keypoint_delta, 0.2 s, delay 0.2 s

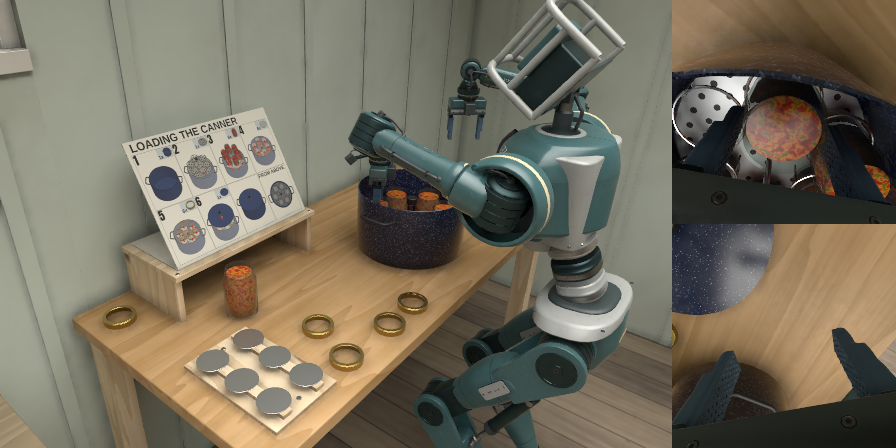R 419 515 1666, 1 100 0, 100 -1 3, 80. L 128 636 1404, -1 100 -1, 18 1 98, 66. Base. Camera 765, 0 45 89, 100 -1 0

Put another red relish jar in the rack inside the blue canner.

R500500500 L500500500503500515497500485 B500500500
